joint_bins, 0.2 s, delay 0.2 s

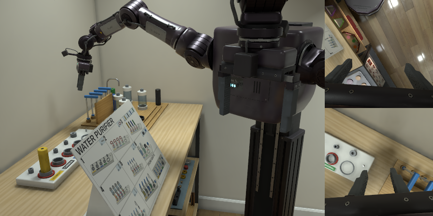R joints 145 54 101 56 56 42 -9, 262 -807 1012, 22 -10 -97, -41 -91 0, 46. L joints 158 29 -139 99 -78 53 140, 462 221 1178, 0 0 -100, 0 100 0, 110. Torso joints 709. Base. Camera 918 482 1363, -64 -70 -32, -73 68 -2

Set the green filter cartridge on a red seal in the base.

128 127 127 130 128 127 128 107 128 129 128 128 128 128 127 255 128 104 112 128
